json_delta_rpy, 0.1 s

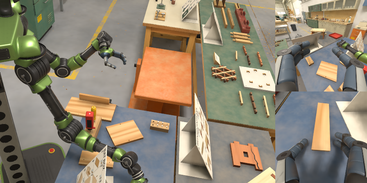R 372 -809 806, -46 -64 -62, -86 48 14, 72, tips 0 -45 146, 12 44 146, -12 43 146. L 559 -160 1198, 28 -95 -15, -96 -27 -10, 59, tips 0 38 145, 12 -37 146, -12 -37 146. Base. Camera -37 -1353 2108, 41 65 -64, 88 -46 9

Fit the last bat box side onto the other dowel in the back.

{"right": {"position": {"x": 0.0, "y": 0.0, "z": -1.0}}, "left": {"grip": 0.47}}
